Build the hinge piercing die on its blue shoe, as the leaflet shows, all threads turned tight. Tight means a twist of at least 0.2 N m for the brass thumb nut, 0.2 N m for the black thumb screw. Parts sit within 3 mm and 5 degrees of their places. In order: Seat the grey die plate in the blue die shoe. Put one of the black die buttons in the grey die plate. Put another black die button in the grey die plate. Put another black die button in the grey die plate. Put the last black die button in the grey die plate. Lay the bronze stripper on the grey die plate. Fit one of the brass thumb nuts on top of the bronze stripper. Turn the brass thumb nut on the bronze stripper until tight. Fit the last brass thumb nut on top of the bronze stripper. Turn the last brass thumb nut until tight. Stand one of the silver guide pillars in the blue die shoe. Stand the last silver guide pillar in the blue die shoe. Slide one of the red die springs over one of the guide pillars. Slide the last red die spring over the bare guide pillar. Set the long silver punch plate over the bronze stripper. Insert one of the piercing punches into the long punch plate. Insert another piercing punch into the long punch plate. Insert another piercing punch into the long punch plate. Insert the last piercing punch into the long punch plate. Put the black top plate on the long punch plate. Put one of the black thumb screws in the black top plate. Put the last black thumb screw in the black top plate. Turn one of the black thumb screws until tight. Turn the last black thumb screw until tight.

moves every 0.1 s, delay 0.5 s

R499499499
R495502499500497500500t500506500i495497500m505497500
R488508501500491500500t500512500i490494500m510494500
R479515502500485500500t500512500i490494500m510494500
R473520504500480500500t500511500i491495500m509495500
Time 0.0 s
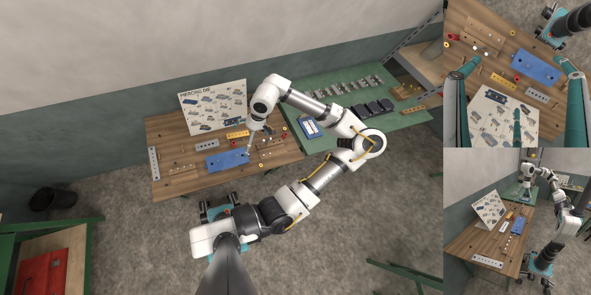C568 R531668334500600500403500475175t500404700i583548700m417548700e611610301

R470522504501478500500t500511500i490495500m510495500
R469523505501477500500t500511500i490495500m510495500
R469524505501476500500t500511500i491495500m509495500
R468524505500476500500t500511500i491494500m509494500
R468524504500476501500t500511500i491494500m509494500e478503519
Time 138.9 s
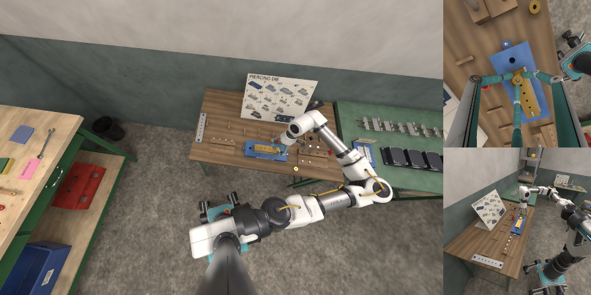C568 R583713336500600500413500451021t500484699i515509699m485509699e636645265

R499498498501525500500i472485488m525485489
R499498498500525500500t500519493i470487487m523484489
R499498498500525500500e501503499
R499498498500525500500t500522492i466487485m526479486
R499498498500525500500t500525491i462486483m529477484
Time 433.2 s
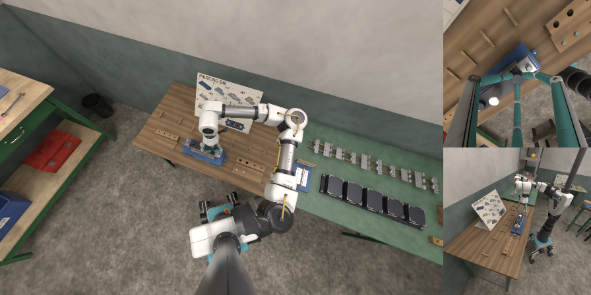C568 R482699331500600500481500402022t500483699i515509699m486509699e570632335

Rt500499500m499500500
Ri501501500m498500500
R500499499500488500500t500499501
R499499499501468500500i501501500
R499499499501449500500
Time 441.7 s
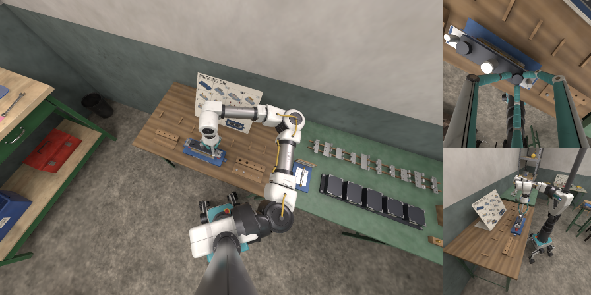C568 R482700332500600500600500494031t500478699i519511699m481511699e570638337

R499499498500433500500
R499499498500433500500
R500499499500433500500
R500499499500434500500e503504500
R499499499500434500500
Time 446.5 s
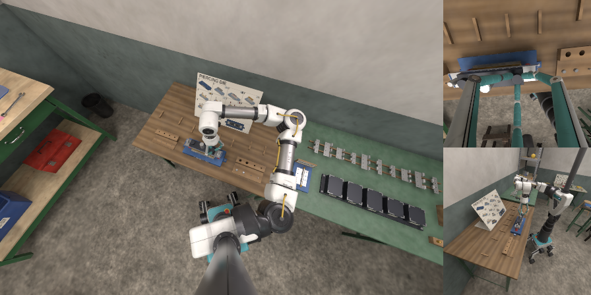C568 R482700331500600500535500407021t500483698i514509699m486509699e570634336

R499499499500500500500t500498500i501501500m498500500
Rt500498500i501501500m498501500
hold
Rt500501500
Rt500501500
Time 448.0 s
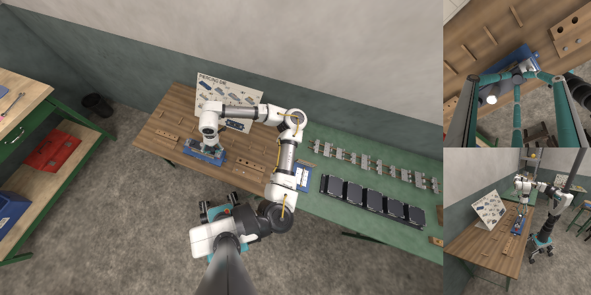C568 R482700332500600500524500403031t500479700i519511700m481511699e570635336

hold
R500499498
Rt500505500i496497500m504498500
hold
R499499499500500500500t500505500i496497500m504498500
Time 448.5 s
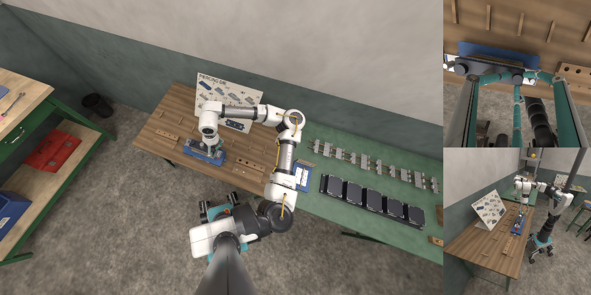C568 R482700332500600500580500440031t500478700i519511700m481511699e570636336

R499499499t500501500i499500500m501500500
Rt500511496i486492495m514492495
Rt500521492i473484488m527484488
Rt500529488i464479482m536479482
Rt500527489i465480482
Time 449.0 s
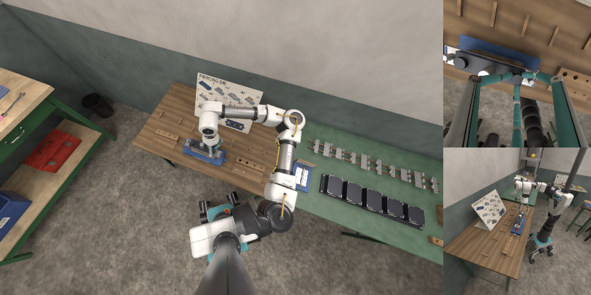C568 R482700332500600500582500442022t500483699i515509700m484509699e570636336

R500498498500504500500m536480482
R500498498500511500500
R499498498500518500500
R499498498500523500500
R499498498500524500500i464483482
R500498499500524500500i462485482m533478482
R500498499500524500500
R500498499500524500500t500519493i470491488m524482488
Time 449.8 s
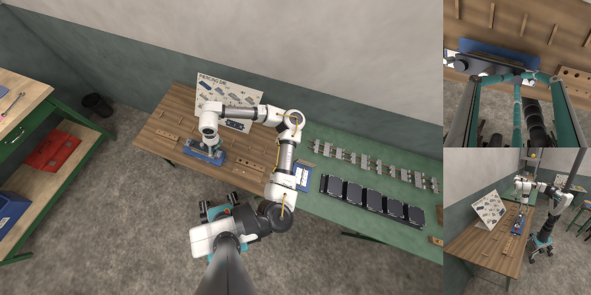C568 R482700332500600500573500432020t500485698i516506699m486510699e570636336

R500498498500524500500
R500498498500524500500t500522492i466490485m527479486
R499498498500524500500t500525490i462488483m531477483e501496499
R499498498500524500500t500526490i460488482m532476482
R499498498500524500500m532475482
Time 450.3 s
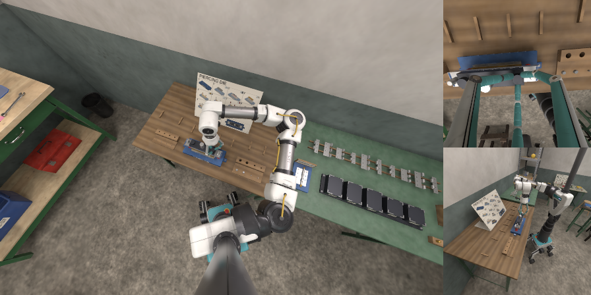C568 R482700332500600500549500413020t500485698i516506699m486510699e570636336

R499498498500525500500i460490482m531474482
R500498498500525500500
R499498498500525499500i458492482m529472483
R500498499500524499500i458493482m527471483
R499498498500524500500
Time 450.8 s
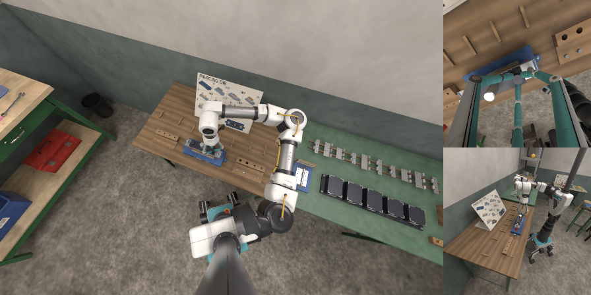C568 R482700331500600500516500401020t500485698i517505699m487511699e571634335

R499498498500520500500i457494482m526469483
R499498498500513500500i457495481m526467482
Rt501525490i456496481m525465482
hold
Rt501525490i456498482m524463482
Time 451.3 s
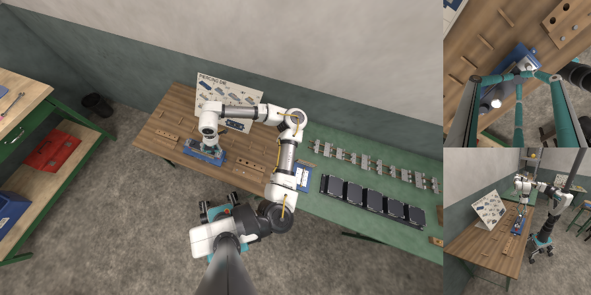C568 R482700331500600500479500402020t500485698i517504699m489513699e570633335

hold
R498498499t501519493i468494487m523475487
R498498499501501500500t500507498i489500497m507490497
Rt500499500i501500500m500501500
Rt500499500i501501500m499500500
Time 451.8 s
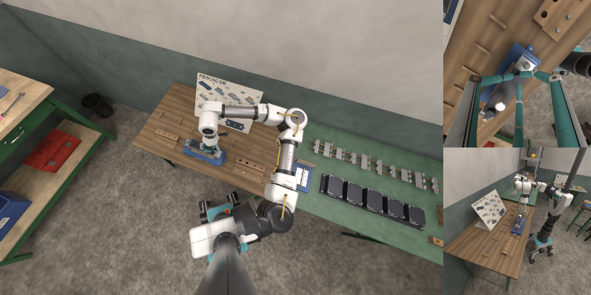C568 R482700331500600499471500404020t500485698i515504699m488513699e570633335

Rt500498500i501502500m498500500
Rt500498500i501502500m498500500
Rt500496500i503504500m496501500
Rt500495500i503506500m495499500
Rm495498500
Rt500498501i500503500
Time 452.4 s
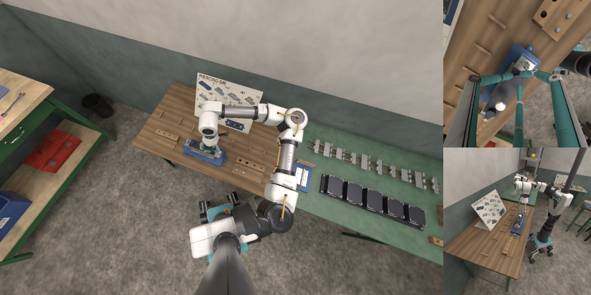C568 R482700331500600500470500404025t500482699i518504699m487515699e570633335

Rm498498500
Ri499501500m499499500
hold
hold
R499499499500482500500t500502499i498499499m502498499
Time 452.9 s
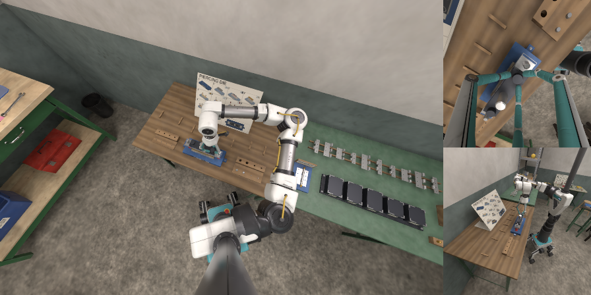C568 R482700331500600500470500405034t500477699i521511699m481513699e570633335

R499499499500464500500t500507498i492495498m508495498e503504500
R499499499500450500500t500502500i498499500m502499500
R499499499500449500500t500506499i493496498m507496498
R499499499500463500500t500497501i503502501m497502501
R499499499500479500500m497502501
Rt500496501i504501502m496504502
Rt500502501i499499501m501500501
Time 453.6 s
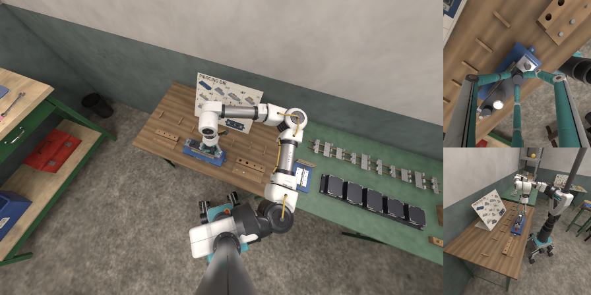C568 R482700331500600500494500400026t500481698i517509698m484509698e570634336

Rt500504500i496497500m504498500
Rt500505500i495497500m506497500
Rt500506500i495497500m505497500
Ri499500500m501499500
Rt500506498i491495497m509495497
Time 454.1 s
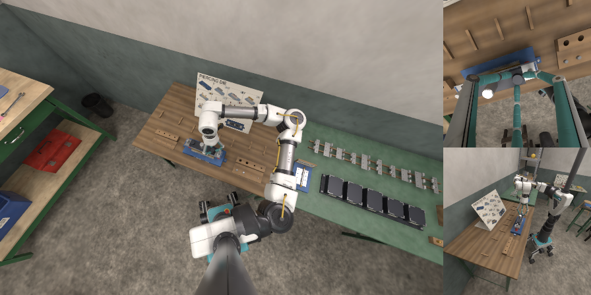C568 R482700332500600500534500406033t500478699i520512700m480512700e570635336

Rt500516493i477487490m523487490
Rt500526488i465480482m535480482
R500499499500502500500t500527488i463479481m537478481
R500498499500508500500
R500498498500514500500m535478482
R500498498500519500500i463481482
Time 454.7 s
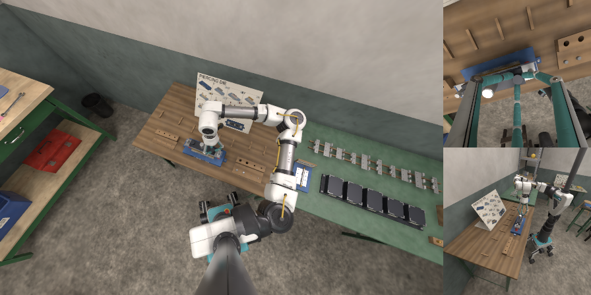C568 R482700332500600500534500406022t500484699i515509700m485509700e570635336

R500498499501522500500m534477482
R500498499501523500500i461484482m532476482
R500498499500523500500e504494498
R500498498500523500500i460487482m531472482
R500498498500523500500i459488481m530472482
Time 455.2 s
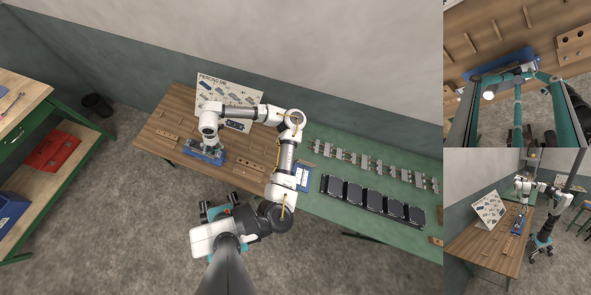C568 R482700331500600499522500403020t500485698i516506699m487511699e570635336

R500498498500522500500t500525490i458490481m529470482
R500498498500521500500i457492481m528468482
R500498498500515500500i457495482m527466482
R500498498500509500500i456497482m526465482
Ri456499482m525463481
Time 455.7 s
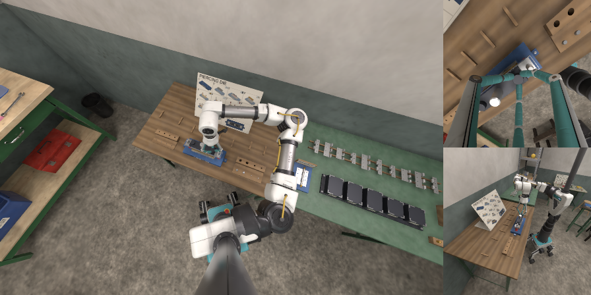C568 R482700332500600500487500401020t500486698i517502699m489513699e571633335

R499498498t501525490i455500482m524462481
Rt501525490i455501482m524461481
Rt501525490i455502482m524460481
Rt500513496i477498493m515481492
Rt500501500i501500500m501500500
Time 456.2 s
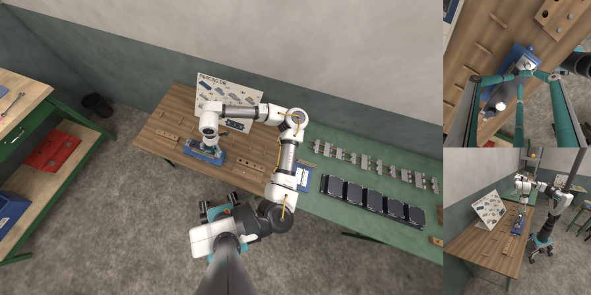C568 R482700332500600500471500404020t500486698i517501699m490515699e571632335

Rt500499500i502501500m501500500
Rt500499500i502502500m499500500
Rt500499500i501502500m498500500
Rt500498500i501502500m498500500
Rt500494500i503507500m494500500
Rt500493500i502509500m494498500
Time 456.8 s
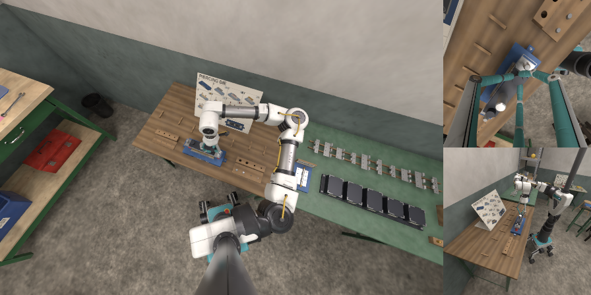C568 R482700332500600500471500404022t500484698i517501699m488516700e570632335

Rt500496501i501507500m494497500
Rm497497500
hold
hold
Ri499501500
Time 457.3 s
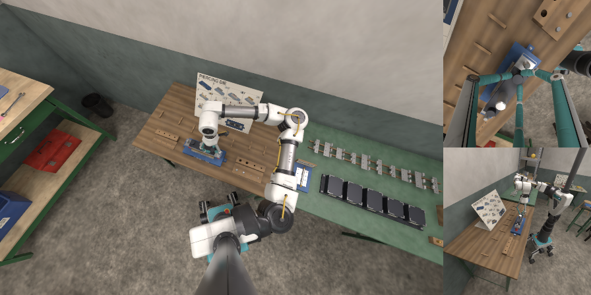C568 R482700332500600500470500404035t500476699i521510699m482515700e570632335

Rm500499500
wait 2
R499490498
R499478498
R498461499
R495450499t500497500i503501500m497501500
R481449498t500491500i507504500m492504500
R465455496t500486500i512507500m488507500
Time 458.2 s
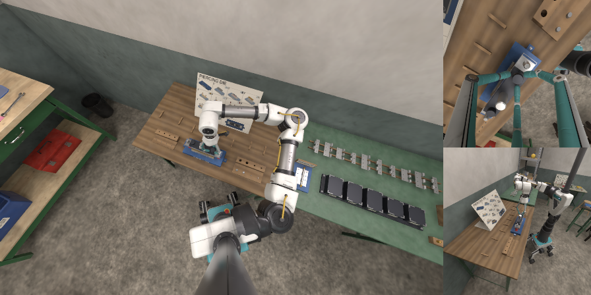C568 R482699332500600500470500404035t500476699i521512699m480512700e571632335

R450465495t500486500i513507500m488508500
R444473494m492505500
R451481495
R463487495i501501500
R478492497
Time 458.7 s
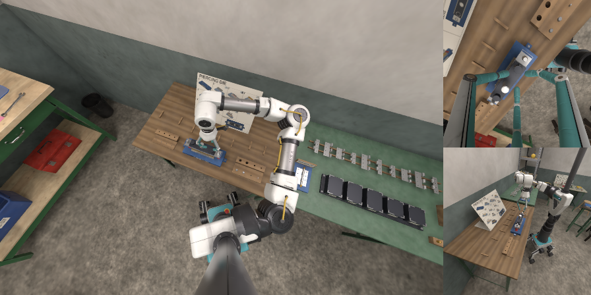C568 R477682332499600500470500405051t500467700i527516699m472516700e564624335

hold
hold
hold
hold
hold
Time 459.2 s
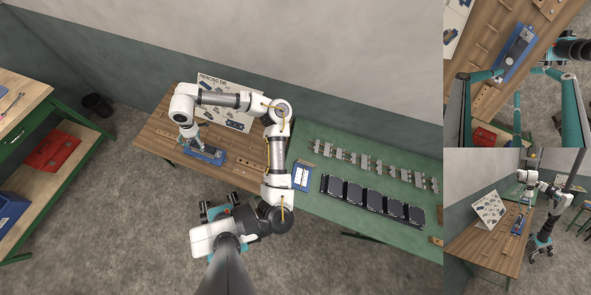C568 R459674330500600500470500404069t500459699i536521699m465520700e547618336

hold
hold
hold
hold
hold
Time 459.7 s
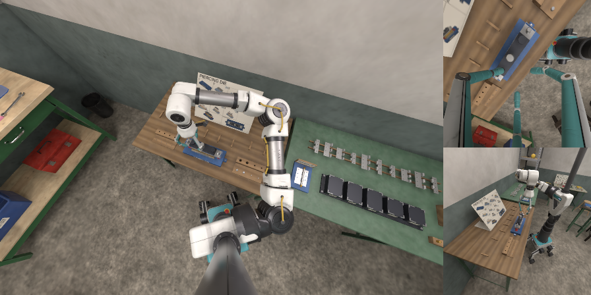C568 R459673330500600500470500404069t500459700i536521699m465520700e546618336

hold
hold
hold
hold
hold
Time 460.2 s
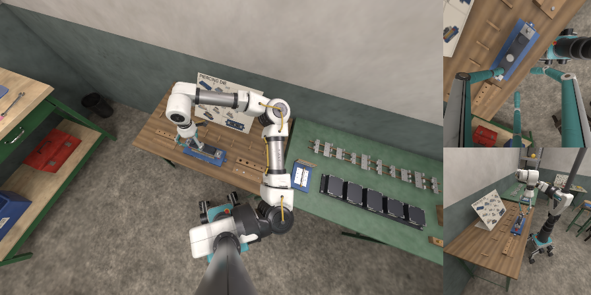C568 R459673330500600500470500404069t500459700i536521699m465520700e546618336

done
